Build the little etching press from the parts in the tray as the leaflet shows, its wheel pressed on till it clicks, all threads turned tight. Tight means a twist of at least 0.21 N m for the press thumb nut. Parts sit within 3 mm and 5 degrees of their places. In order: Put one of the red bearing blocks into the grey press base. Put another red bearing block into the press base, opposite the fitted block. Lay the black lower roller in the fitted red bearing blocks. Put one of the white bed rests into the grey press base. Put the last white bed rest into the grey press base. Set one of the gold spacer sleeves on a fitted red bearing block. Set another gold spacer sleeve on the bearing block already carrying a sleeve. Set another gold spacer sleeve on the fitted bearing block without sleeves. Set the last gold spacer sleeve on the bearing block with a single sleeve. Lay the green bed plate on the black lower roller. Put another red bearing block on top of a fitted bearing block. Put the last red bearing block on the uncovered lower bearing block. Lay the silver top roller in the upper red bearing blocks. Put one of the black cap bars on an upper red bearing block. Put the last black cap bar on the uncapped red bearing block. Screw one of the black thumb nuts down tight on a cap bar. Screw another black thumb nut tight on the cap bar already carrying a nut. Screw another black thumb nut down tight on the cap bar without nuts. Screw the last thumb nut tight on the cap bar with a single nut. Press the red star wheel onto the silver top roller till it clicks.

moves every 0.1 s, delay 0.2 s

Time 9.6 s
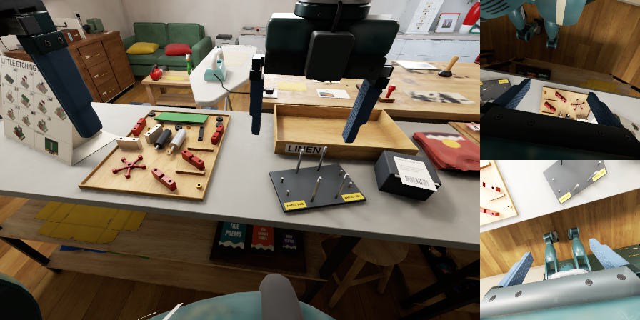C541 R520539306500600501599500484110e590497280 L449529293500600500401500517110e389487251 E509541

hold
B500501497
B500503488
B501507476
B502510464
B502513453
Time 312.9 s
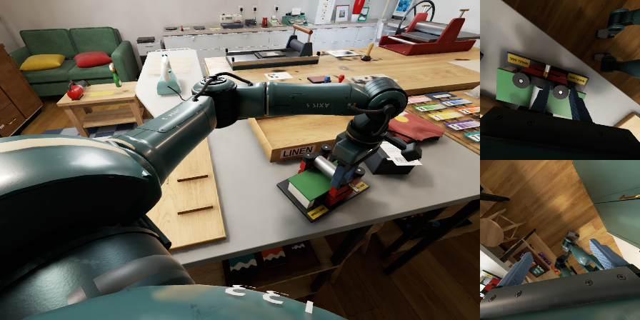C542 R615559223500600500483500401110e612532154 L564595332502600501422502438037e489546342 E541542

L500500500500448500500
L500500500500447500500
L500500500500447500500
L500500500500447500500
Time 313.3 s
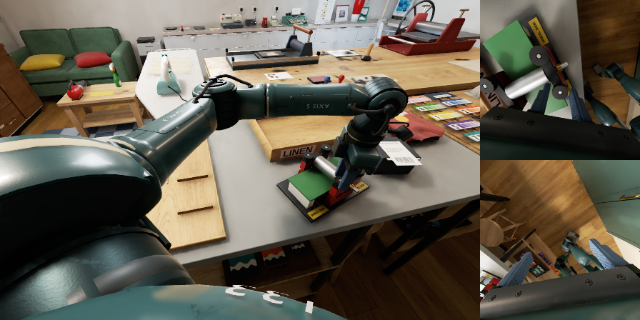C542 R615559223500600500483500401110e612532154 L564595332501600501489501401037e489547342 E541542

L500501500500447500500
L500501500500447500500
L500500500500448500500
L500500500500447500500
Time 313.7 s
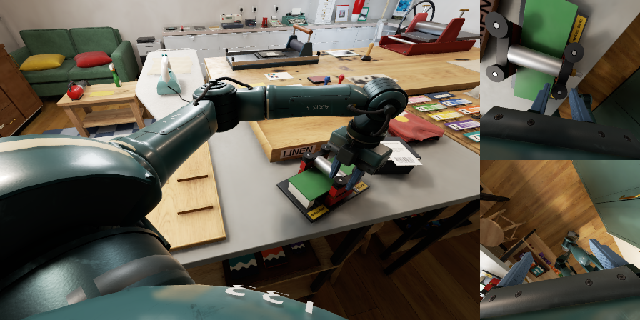C542 R615559223500600500483500401110e612532154 L564595332502600501562500422037e489549342 E541542

L500500500500447500500
L500500500500447500500
L499500500499447500500
L499500500499448500500
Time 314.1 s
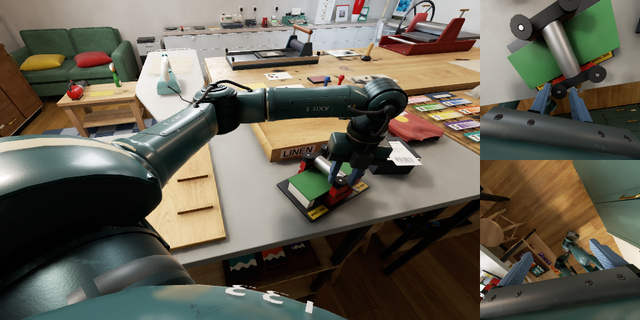C542 R615559223500600500483500401110e612532154 L564595332502600501599498489037e489550342 E541542

L500500500500448500500
L501500500500451500500
L500500500500469500500
L499500500500488500500
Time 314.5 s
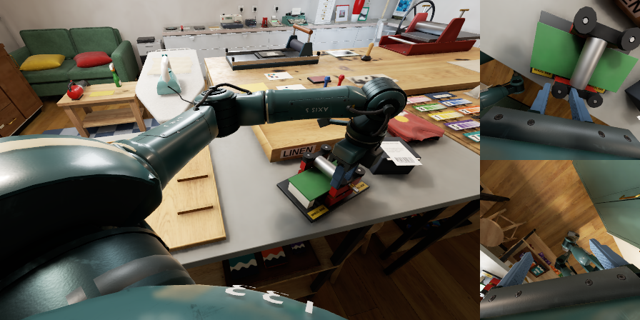C542 R615559223500600500483500401110e612532154 L564595332502600501579498561037e489552342 E541542

hold
hold
L500500500500500500483
hold
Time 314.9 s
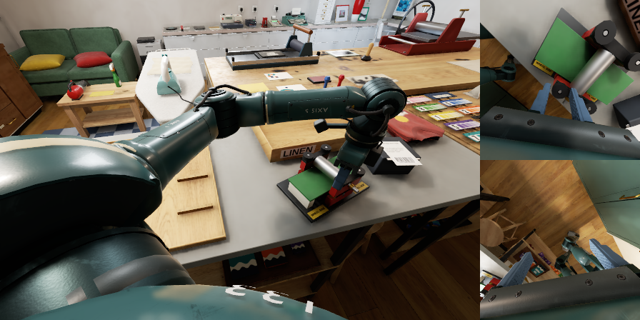C542 R615559223500600500483500401110e612532154 L564595332502600501566498575037e489552342 E541542

hold
hold
L501500500500504500500
L501500500500520500500
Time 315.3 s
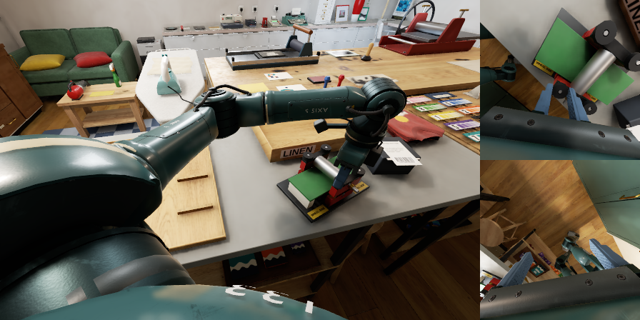C542 R615559223500600500483500401110e612532154 L564595332502600501566498576029e489552342 E541542

L501500500500536500500
L501500500500544500500
L501500500500547500500
L501500500501547500500
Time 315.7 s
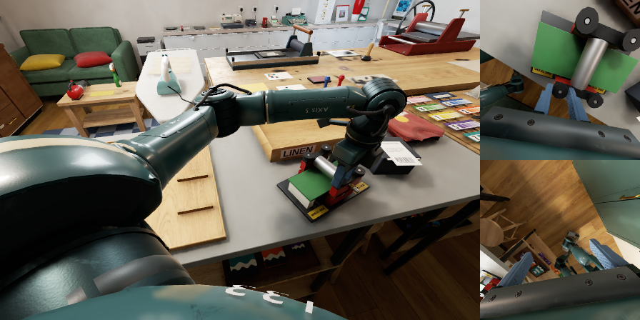C542 R615559223500600500483500401110e612532154 L564595332502600500588498548029e489552342 E541542

L501500500501547500500
L501500500500547500500
L501500501500547500500
L501500500500547500500
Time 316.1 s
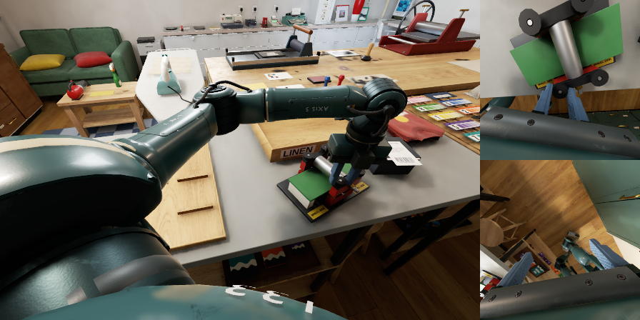C542 R615559223500600500483500401110e612532154 L564595332502600501598499481029e489550342 E541542

L502500500500547500500
L502500500500547499500
L502500500500547499500
L502500500501547499500
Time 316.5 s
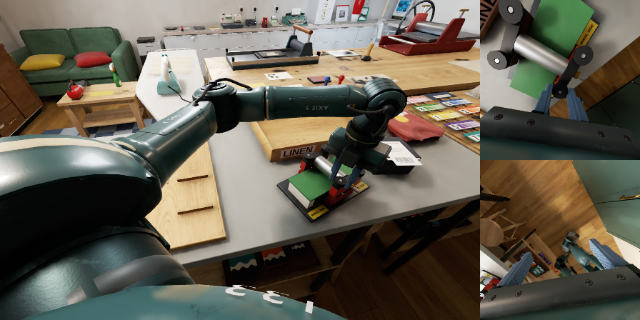C542 R615559223500600500483500401110e612532154 L564595332501600500564499423029e489549342 E541542

L502500500500547499500
L502499500500547499500
L502499500500547499500
L502499500500547499500
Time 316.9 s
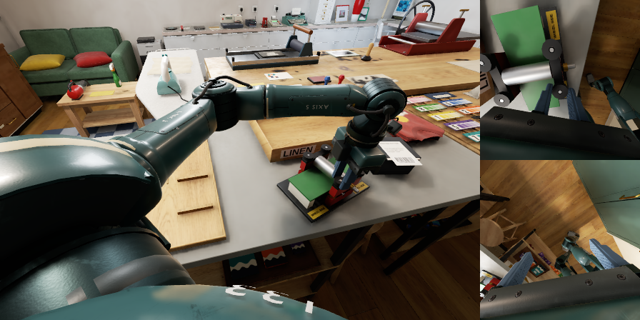C542 R615559223500600500483500401110e612532154 L564595332501600500500500400029e489548342 E541542

L502499500500546499500
L502499500500546499500
L502499500500547499500
L502499500500547499500
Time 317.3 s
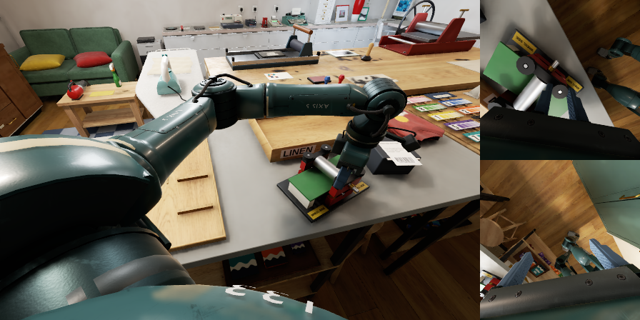C542 R615559223500600500483500401110e612532154 L564595332501600501437501422029e489547342 E541542

L502499500500547499500
L502499500500547499500
L502499500500547499500
L502499500500547499500
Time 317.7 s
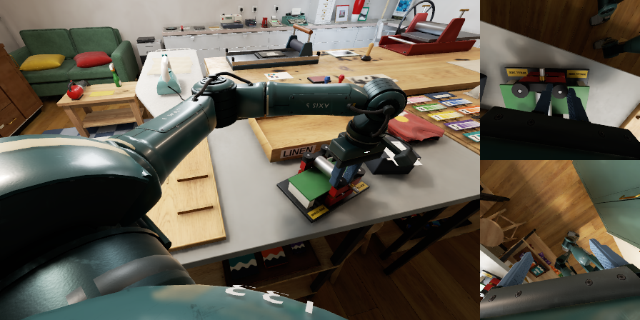C542 R615559223500600500483500401110e612532154 L564595332501600501402501480029e489546343 E541542

L502499500500545499500
L502499500500535499500
L500500500500484500500
hold
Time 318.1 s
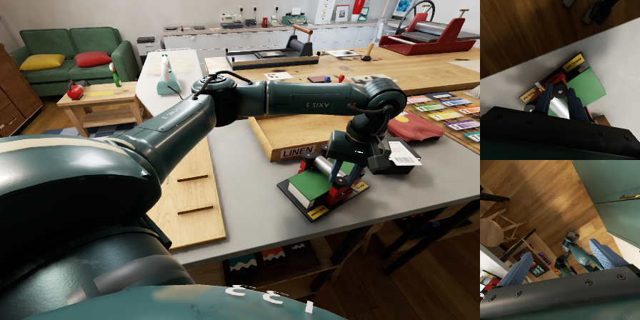C542 R615559223500600500483500401110e612532154 L564595332501600501410501543029e489546343 E541542

hold
hold
hold
L500500499500508500500
L500500499500514500500
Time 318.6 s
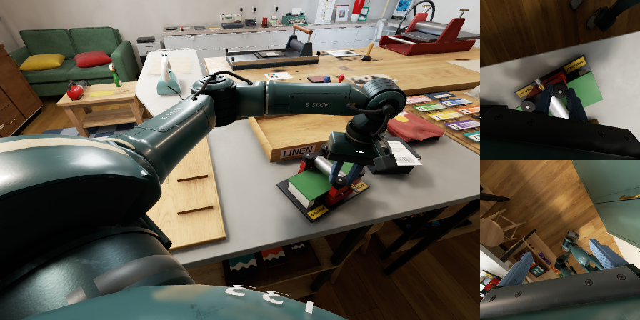C542 R615559223500600500483500401110e612532154 L564595332501600501403501524028e488546343 E541542

L500500500500511500490
hold
hold
hold
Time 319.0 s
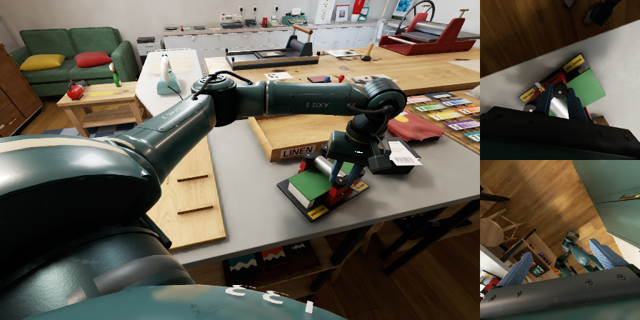C542 R615559223500600500483500401110e612532154 L564595332501600500407501536027e488546343 E541542

hold
L500500500500479500510
L500500500500457500500
L500500500500448500500
L500500500500451500500
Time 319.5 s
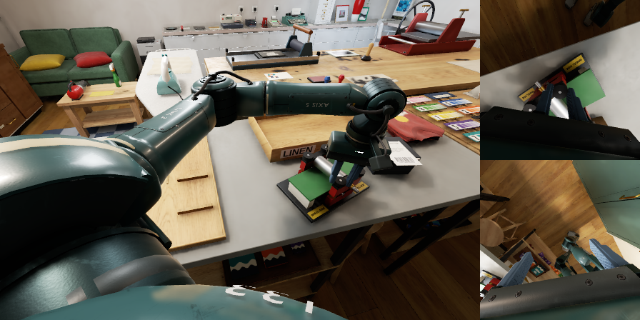C542 R615559223500600500483500401110e612532154 L564595332501600500403501526031e488546343 E541542

L500501500500469500500
L500501500500489500500
L500500500500498500500
hold
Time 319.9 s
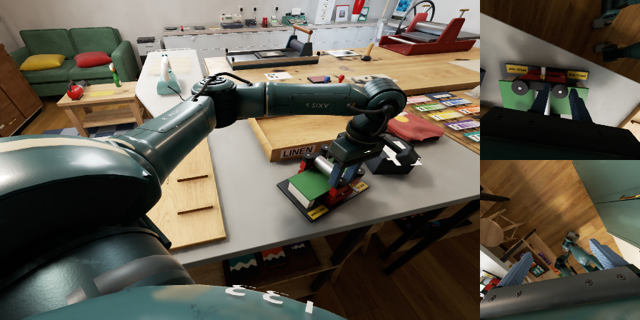C542 R615559223500600500483500401110e612532154 L564595332501600501407501462037e488546343 E541542

hold
L500500500500500500483
hold
hold
hold
